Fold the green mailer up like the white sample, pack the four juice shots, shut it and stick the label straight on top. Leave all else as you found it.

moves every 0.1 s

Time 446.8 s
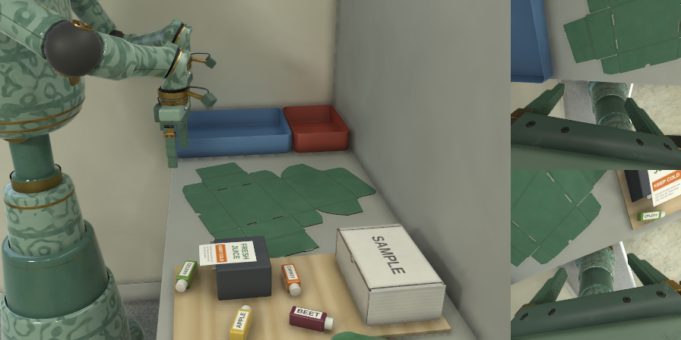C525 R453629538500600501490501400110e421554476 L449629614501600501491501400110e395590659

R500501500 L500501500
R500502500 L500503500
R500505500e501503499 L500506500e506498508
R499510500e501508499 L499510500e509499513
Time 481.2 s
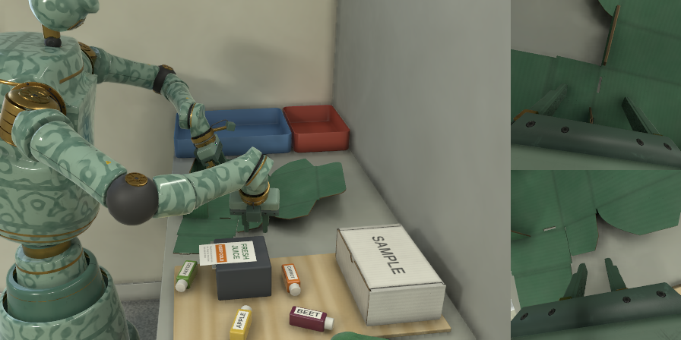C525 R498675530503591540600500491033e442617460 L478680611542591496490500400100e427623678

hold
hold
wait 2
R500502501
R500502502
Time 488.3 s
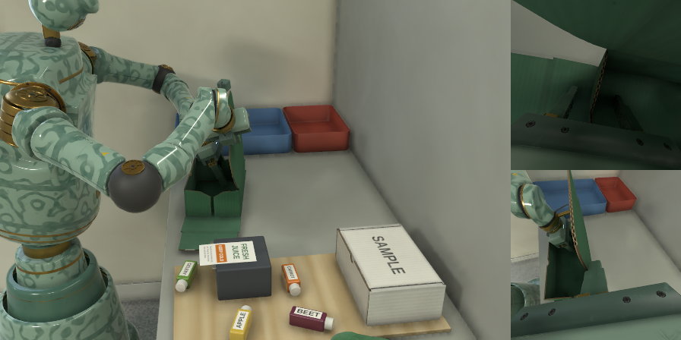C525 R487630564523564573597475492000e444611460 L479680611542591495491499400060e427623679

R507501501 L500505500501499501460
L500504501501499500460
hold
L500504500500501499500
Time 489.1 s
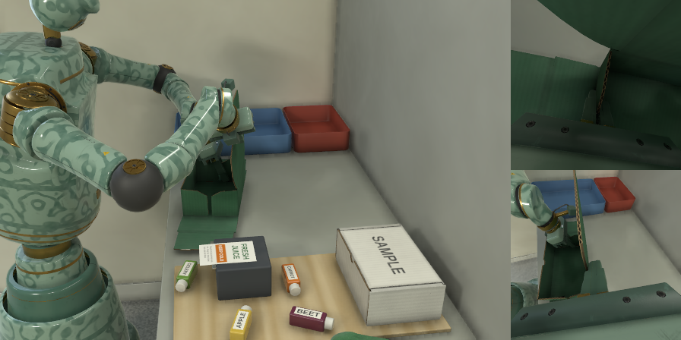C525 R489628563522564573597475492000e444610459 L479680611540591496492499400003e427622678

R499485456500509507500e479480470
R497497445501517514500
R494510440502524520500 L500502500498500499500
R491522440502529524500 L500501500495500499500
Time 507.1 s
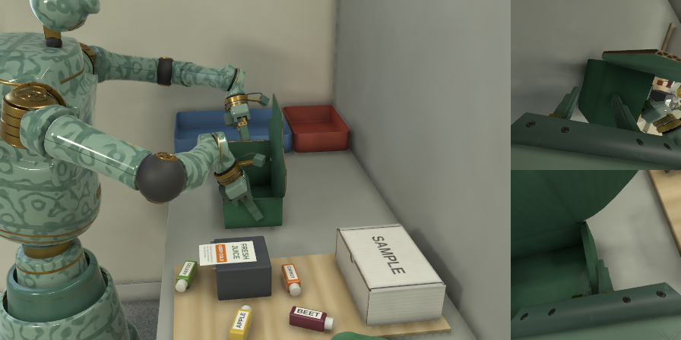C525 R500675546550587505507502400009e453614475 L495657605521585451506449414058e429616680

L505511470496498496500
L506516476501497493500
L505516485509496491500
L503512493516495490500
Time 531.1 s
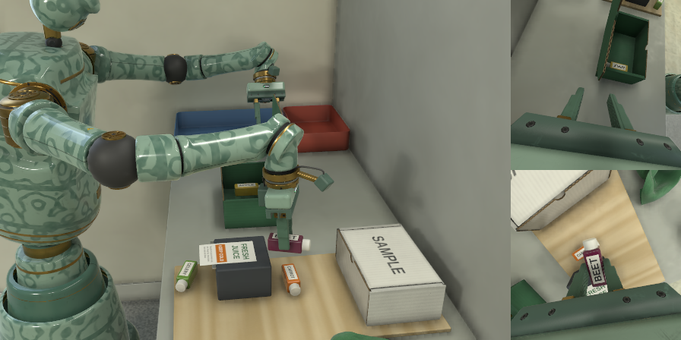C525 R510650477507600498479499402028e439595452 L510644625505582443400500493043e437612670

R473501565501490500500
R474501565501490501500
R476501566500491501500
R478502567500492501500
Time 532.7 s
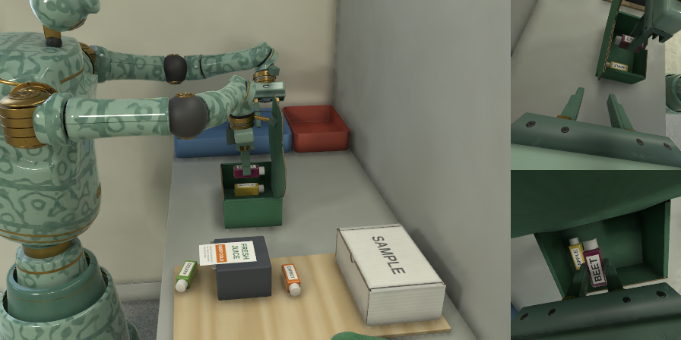C525 R492661579506600500507499400028e462598512 L510644625505582443400501492043e437612670

R500541499
R500532498
R500524499
R500520500
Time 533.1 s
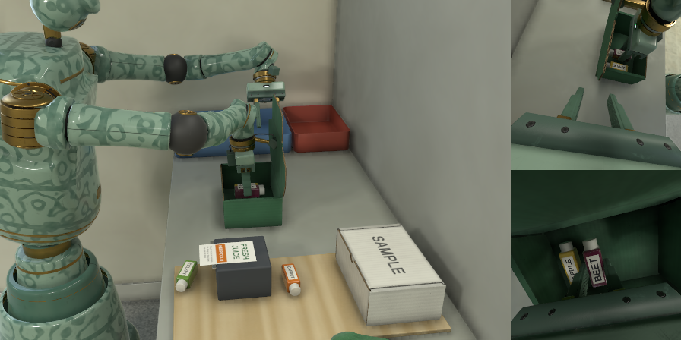C525 R493675579506600500507500400028e461607513 L510643625505582443400501492043e437612670

R500513500
hold
hold
hold
R500501499500500499506
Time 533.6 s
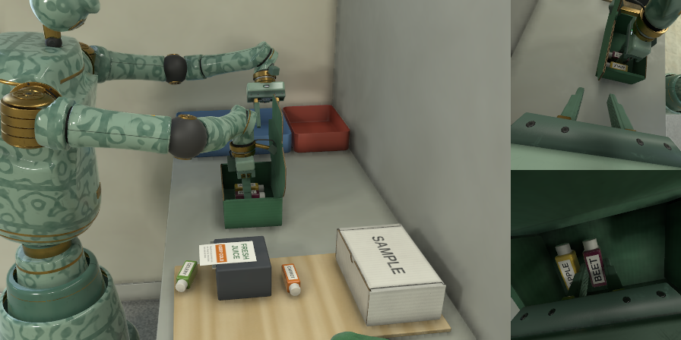C525 R493678579506600500507500400028e461609513 L510643625505582443400501492043e437612670

hold
hold
hold
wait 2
R499484500
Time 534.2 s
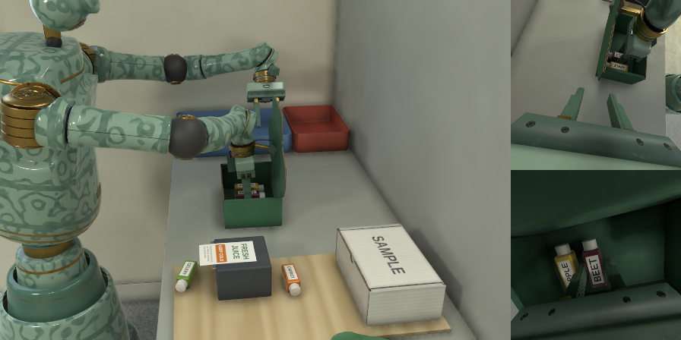C525 R493678579507600500507500400034e461609513 L510644625505582443400501492043e437612670

R499466500
R500448498500499500500
R500443491500497500500
R502457469500491500500
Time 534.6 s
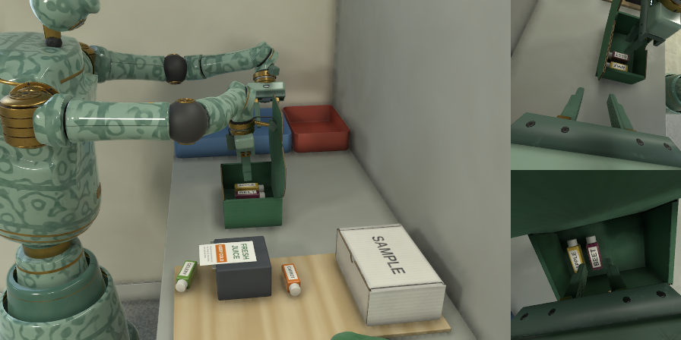C525 R493659577508600501509500400034e462598509 L510643625505582442400501493043e437612670

R504477446500484500500
R505491433500480499500
R505495431500479499500
R505497431499479499500
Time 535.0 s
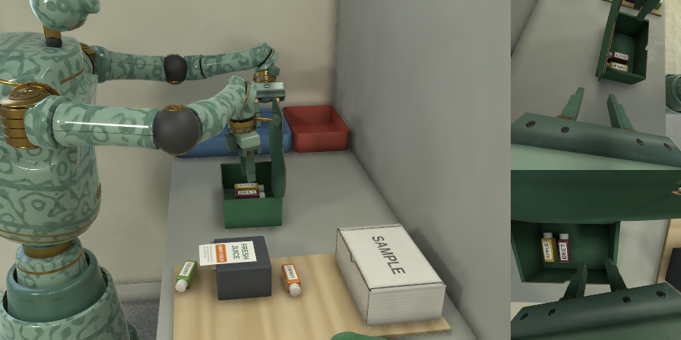C525 R494652553509600504534500406034e459596484 L510644624505582443400500493043e437612670

R505497431499479499500
R507498431499477500500
R509499431499474500500
R515499433499469500500
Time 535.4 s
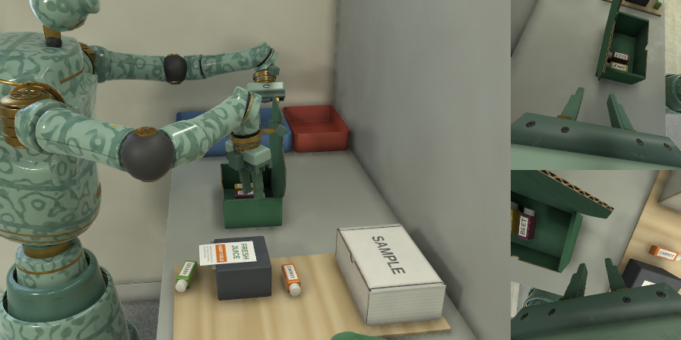C525 R497650524509599506564499423034e448598462 L510643625505582443400501492043e437612670

R521499436499465501500
R526500439498461501500
R529501443498459501500
R530502445498458501500
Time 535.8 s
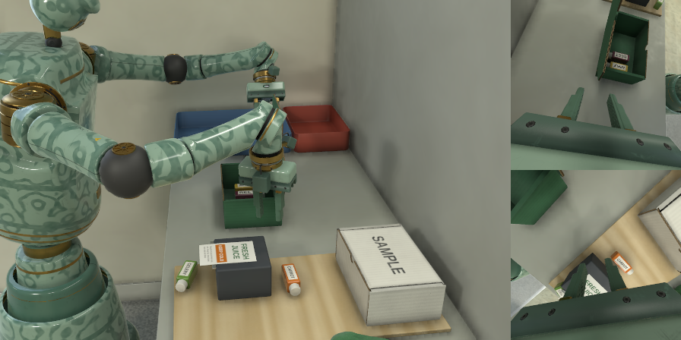C525 R506650498504600508594499467034e442602455 L510643625505582443400501492043e437612670

R529505449498459501500
R521515463498470500500
R511525480498484500500
R504520493498493499500
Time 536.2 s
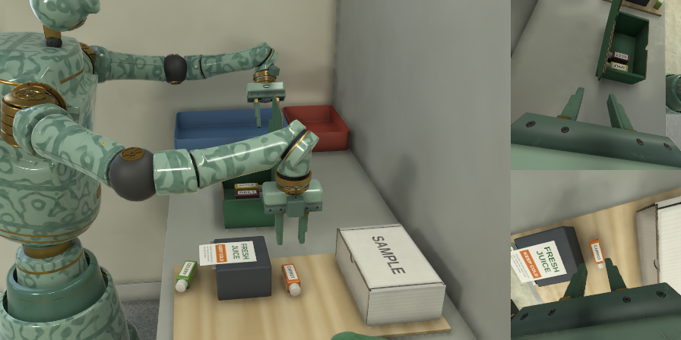C525 R515655482499600508599500510034e445605459 L510644625505582443400501492043e437612670

R501509498499498499500
hold
hold
R500515501500500500512
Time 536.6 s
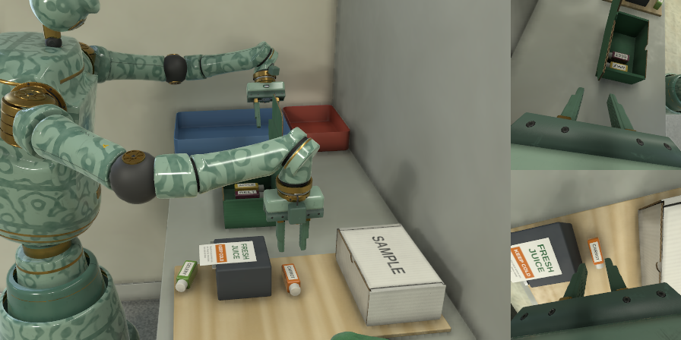C525 R515657481499600507599500512034e445606460 L510643625505582443400501492043e437612670

R501530501
R501536501
R500534501
R499530501
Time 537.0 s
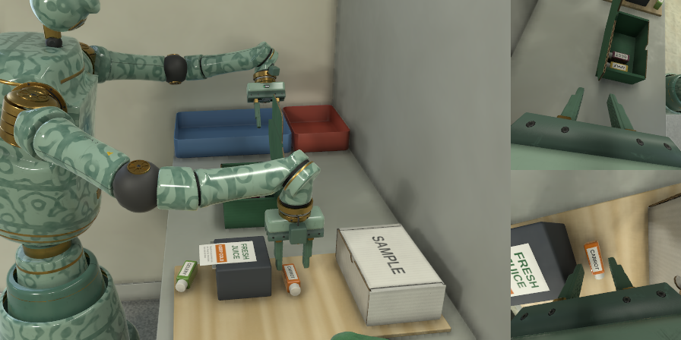C525 R516670481499600507599500512046e445612462 L510644625505582443400500492043e437612670

R499525500
R500514500
hold
hold
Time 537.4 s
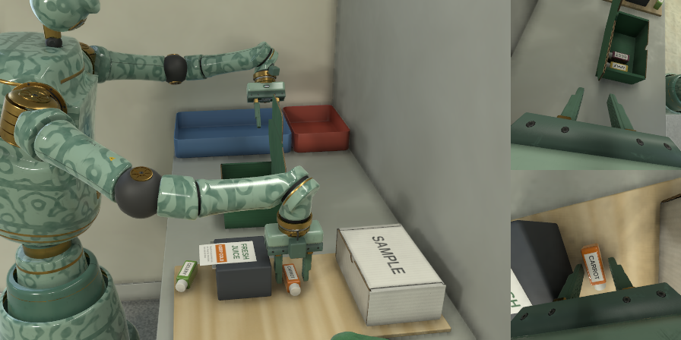C525 R516677482499600507599500512046e445616463 L510643625505582443400501492043e437612670

hold
hold
R499501500500500500497
hold
R500501500500500500497
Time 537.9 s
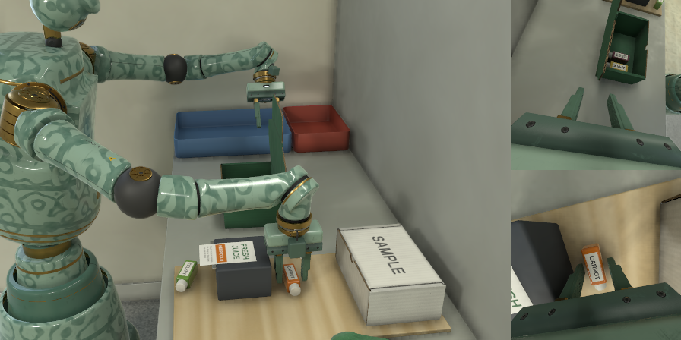C525 R515677482499600507599500512040e445616463 L510643625505582443400501492043e437612670

hold
R500500500500500500497
hold
R499501500500500500497
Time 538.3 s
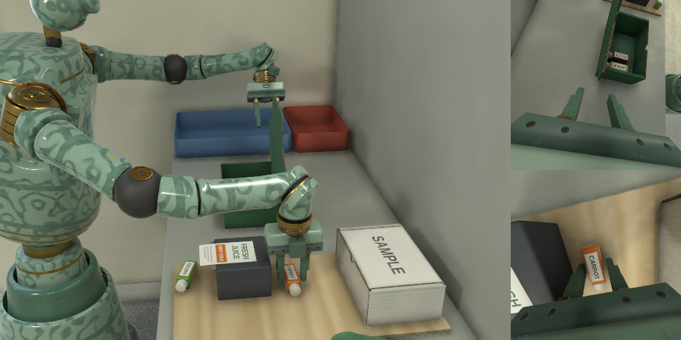C525 R515677482499600507599500512034e445615463 L510643625505582443400501492043e437612670

hold
R500501500500500500497
hold
R499500500500500500497
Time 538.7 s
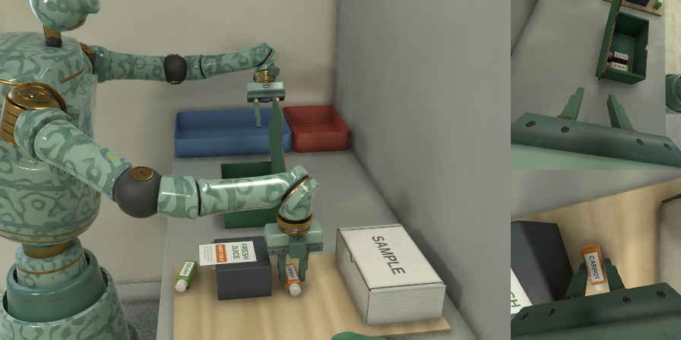C525 R516677482499600507599500512028e445616463 L510643625505582443400501492043e437612670

hold
R500501499500500500497
R500501500
R500501500500500500497
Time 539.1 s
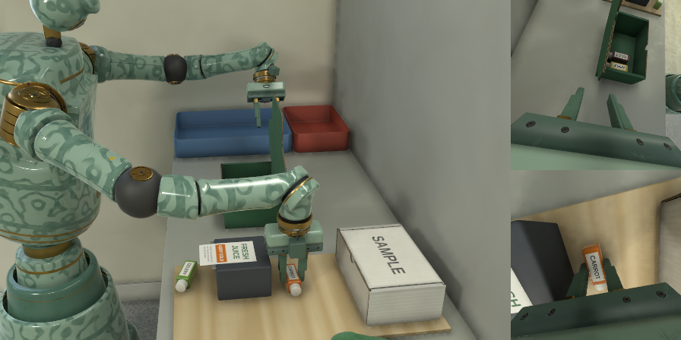C525 R515677482499600507599500512028e445616463 L510643625505582443400501492043e437612670

R499501500500500500497
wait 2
R500501500500500500497
hold
R500498500
R500485500
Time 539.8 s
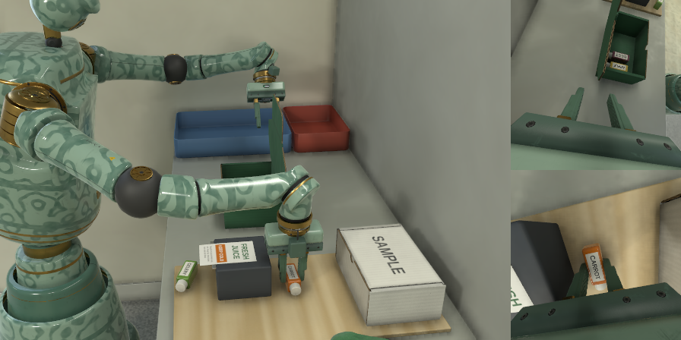C525 R515676482499600507599500512027e445615463 L510644625505582443400500492043e437612670

R500469499
R499452499
R498443502500502500500
R491452514500515500500e498472490
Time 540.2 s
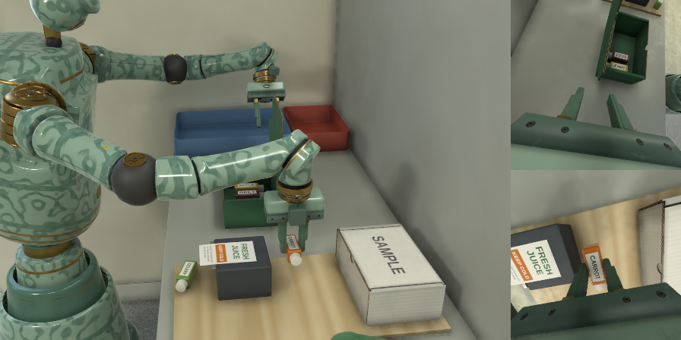C525 R515655482500600507600500509027e445608460 L510643625505582443400501492043e437612670

R483469528500529500500
R478486536500538500500
R476496540500541500500
R475501541500543500500
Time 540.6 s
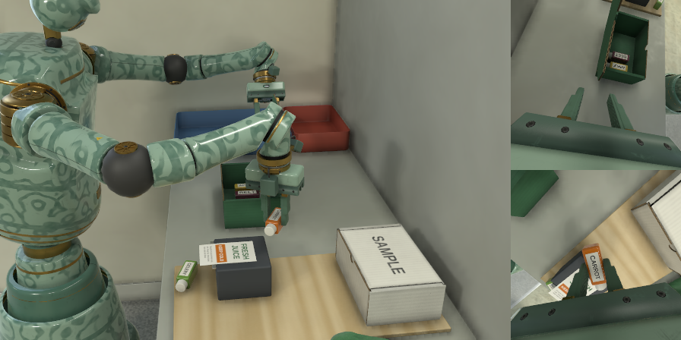C525 R507650497504600505590499456027e443601456 L510643625505582443400500493043e437612670

R474502542501543500500
R475502546501543500500
R476502551501542500500
R480502559501536501500
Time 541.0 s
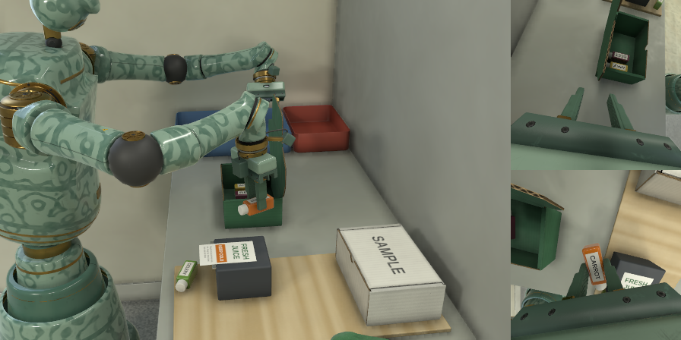C525 R497650518507600503548499412027e445598459 L510643624505582443400501493043e437612670

R485501565501529501500
R490500569500522500500
R493500569500516500500
R495501569501514500500
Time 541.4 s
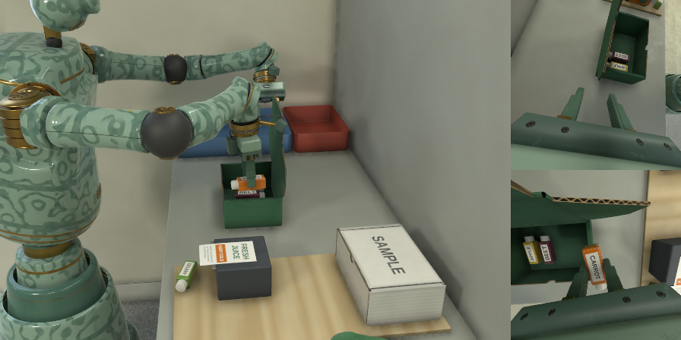C525 R494650546506600501520499402027e456593478 L510644625505582443400501492043e437612670

R496503567501513500500
R496516555501510499500
R497530540501507499500
R498543520
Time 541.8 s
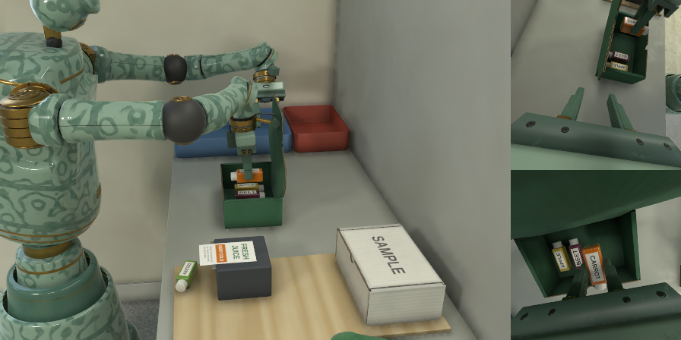C525 R493658567507600500507499400027e462595499 L510644625505582443400501492043e437612670

R500547506
R500542500
R500533499
R499526499500500500500
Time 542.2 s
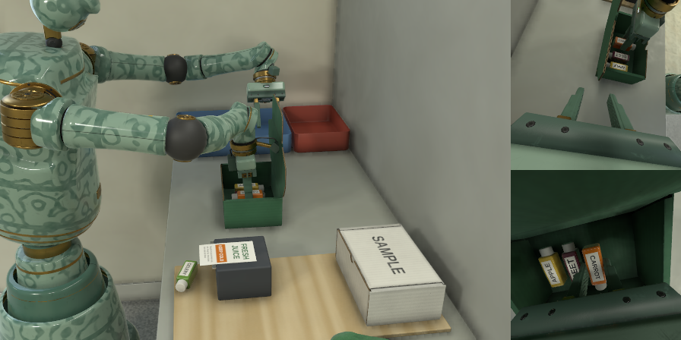C525 R493674568507600500506500400027e461605502 L510643625505582443400501492043e437612670

R500521499
R500513499
hold
hold
hold
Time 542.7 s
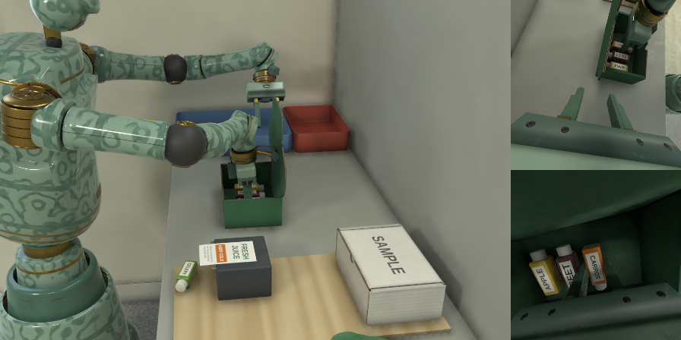C525 R493678568506600500506500400027e461609503 L510643625505582443400501492043e437612670

R500501499500500500506
hold
hold
hold
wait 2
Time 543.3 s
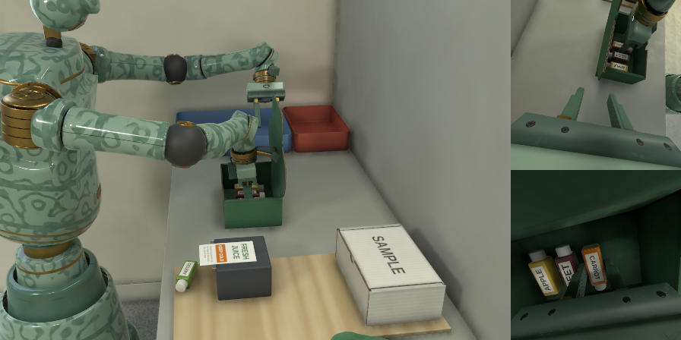C525 R494678568506600500506500400033e461609502 L510644625505582443400501492043e437612670

R499485500
R499467500
R500450499
R500444494500498499500
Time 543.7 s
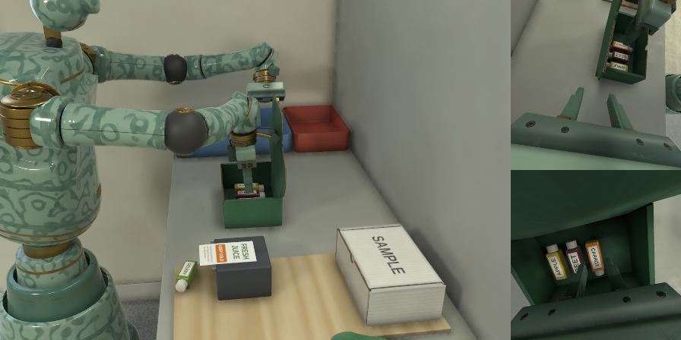C525 R494663567507600501507500400033e462601501 L510643625505582443400501492043e437612670

R502456473501492498500
R503475451502485497500
R504489437503481497500
R504494434503480496500
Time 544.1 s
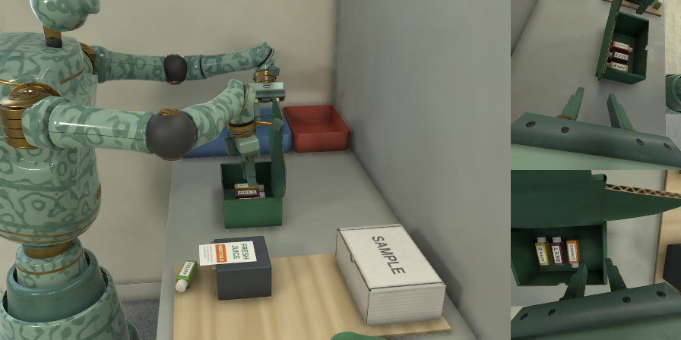C525 R495652547512599506528502404033e458595482 L510644624505582443400500493043e437612670

R502496434502480496500
R498497434502479496500
R490498435503476496500
R480498437503474496500
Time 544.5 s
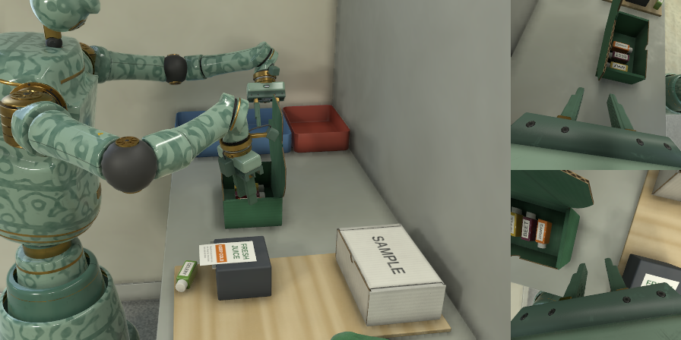C525 R492650520515598515558503418033e443599456 L510644625505582442400500492043e437612670

R469499443502473497500
R460500448502472498500
R455501451502471498500
R452502452503471498500
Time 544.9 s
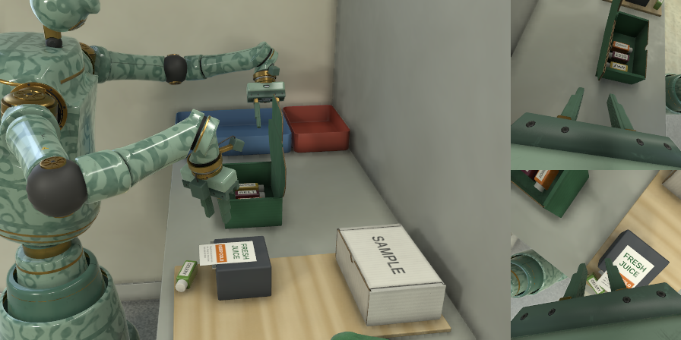C525 R475649499512596524585502448033e418600437 L510643625505582442400500493043e437612670

R451503454503471498500
R453506457503473498500
R466516469502481499500
R481525483501489500500
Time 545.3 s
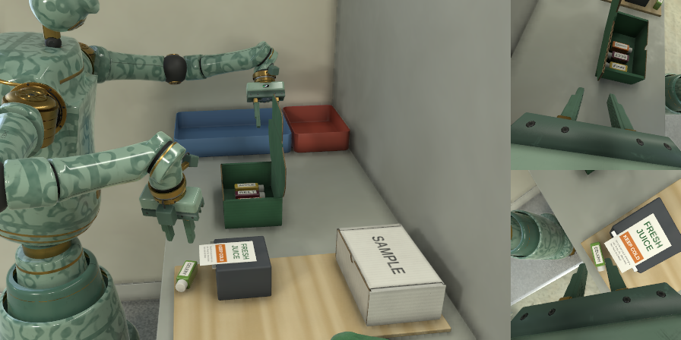C525 R458653484507595530598500478033e393595430 L509643625505582443400501492043e437612670

R493520494
R498509498
hold
hold
